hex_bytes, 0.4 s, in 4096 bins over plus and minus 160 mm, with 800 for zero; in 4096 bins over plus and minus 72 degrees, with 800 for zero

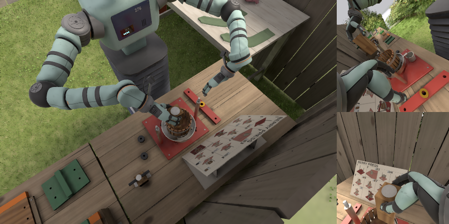R -7 635 300, 55 76 35, 52 1 -85, 43, tips 13 9 104, 17 64 105, 3 65 105. L 163 746 479, -7 99 9, 78 0 62, 58, tips 12 -4 105, 18 -75 105, 3 -75 105. Base. Camera 966, -5 90 43, 100 5 0

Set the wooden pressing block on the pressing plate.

7E66D3A678297F97D2A70800800800800800800800800800800800800800800800490800800800800800800800800800800800800
